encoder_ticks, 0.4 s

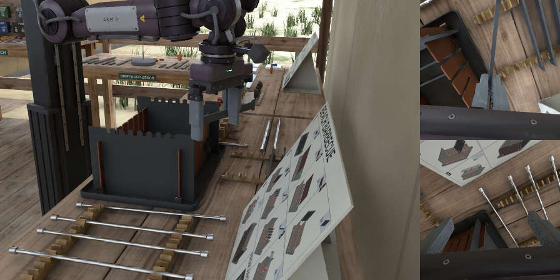R joints 30 -5 -3 68 -18 -99 23, 596 -143 221, 0 0 -100, 0 -100 0, 110. L joints 70 30 -97 88 -71 -17 49, 455 120 174, 0 0 -100, 99 -11 0, 5. Torso joints 945. Base. Camera 1006 -745 457, -54 77 -34, 81 58 2
2395,1992,2011,2819,1847,924,2308,110,2839,2393,942,3048,1237,1851,2609,5,945,0,0,2048

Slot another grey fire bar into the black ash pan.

2395,1992,2011,2819,1847,924,2308,110,2856,2358,874,3178,1245,1814,2454,0,945,0,0,2048
